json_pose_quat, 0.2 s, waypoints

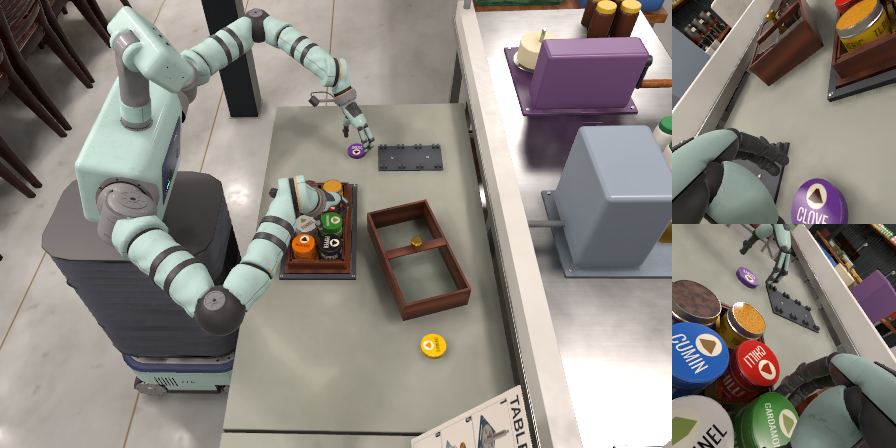R 525 -98 875, 2 1 -100, 71 71 2, 46, tips 13 9 104, 20 67 105, 5 68 105. L 585 218 845, 0 0 -100, -71 71 0, 72, tips 13 3 104, 20 -82 105, 6 -82 105. Base. Camera 617 -945 1873, -6 64 -77, 100 3 -5
{"right": {"position": [0.525, -0.098, 0.875], "rotation": [0.007, 0.383, 0.924, 0.008], "gripper": 0.046, "thumb": [0.013, 0.009, 0.104], "index": [0.020, 0.067, 0.105], "middle": [0.005, 0.068, 0.105]}, "left": {"position": [0.585, 0.218, 0.845], "rotation": [0.000, 0.382, -0.924, 0.000], "gripper": 0.072, "thumb": [0.013, 0.003, 0.104], "index": [0.020, -0.082, 0.105], "middle": [0.006, -0.082, 0.105]}, "base": [0.000, 0.000, 0.000]}

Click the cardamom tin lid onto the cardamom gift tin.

{"right": {"position": [0.524, -0.098, 0.867], "gripper": 0.043, "thumb": [0.013, 0.008, 0.104]}, "left": {"position": [0.585, 0.218, 0.830], "gripper": 0.061, "thumb": [0.013, -0.003, 0.104], "index": [0.020, -0.077, 0.105], "middle": [0.006, -0.077, 0.105]}}
